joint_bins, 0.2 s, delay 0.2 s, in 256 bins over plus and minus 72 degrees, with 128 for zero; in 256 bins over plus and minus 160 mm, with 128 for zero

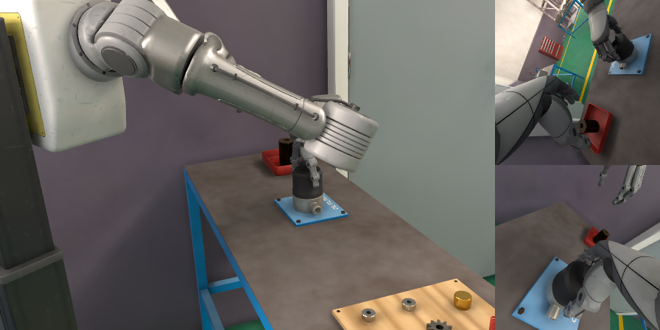R joints 37 52 -54 107 63 -49 -7, 599 -189 97, 1 -2 -100, 49 87 -1, 89, tips 10 -2 134, 25 104 136, 7 104 135, -12 104 131. L joints 106 41 -137 102 -2 -18 98, 678 65 232, 34 18 -92, -47 88 0, 79, tips 11 -3 134, 25 -99 135, 7 -99 136, -11 -99 131. Torso joints 796. Base. Camera -410 -979 624, 66 66 -35, 69 -72 -6

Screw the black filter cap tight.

137 120 127 110 147 102 81 219 128 128 128 128 128 128 128 128 128 128 128 128 128 128 128 128 128 128 128 196 128 128 128 128 128 128 128 128 128 128 128 128 128 128 128 128
